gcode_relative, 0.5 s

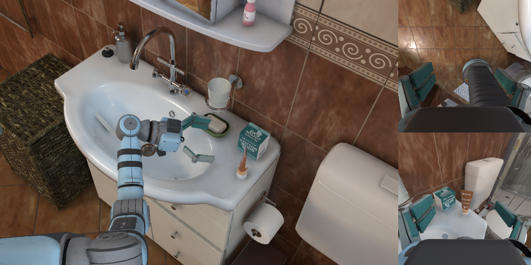R 463 -440 166, -6 -96 -27, -100 4 5, 120. L 552 212 158, 0 0 -100, 0 -100 0, 120. Camera -225 -306 1069, 62 -9 -78, -11 -99 2

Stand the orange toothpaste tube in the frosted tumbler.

T1 G91 G1 X-10.3 Y-73.8 Z-34.3 A8.9 B-0.5 C-7.1 S79.3
